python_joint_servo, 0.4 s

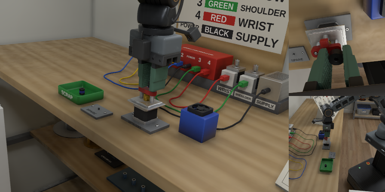R joints 16 34 83 0 62 19, 565 -141 982, 2 -1 -100, -56 -83 -1, 20. Torso joints 486. Camera -60 -227 1193, 92 15 -36, 18 -98 7
arm.servo_j([0.273, 0.591, 1.449, -0.001, 1.081, 0.327])
arm.gripper.move(0.020)
torso.move(0.486)

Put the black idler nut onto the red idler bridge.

arm.servo_j([0.272, 0.599, 1.440, 0.008, 1.081, 1.206])
arm.gripper.move(0.000)
